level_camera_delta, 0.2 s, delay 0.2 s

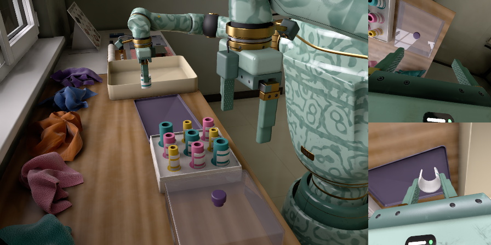R -159 420 1168, 0 100 1, -22 -1 97, 44. L 93 243 469, 0 100 0, 34 0 -94, 110. Base. Camera 552, -1 47 88, 100 2 0

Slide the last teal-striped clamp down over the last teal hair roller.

R531467414500499500496 L500500500500500500500 B500500500
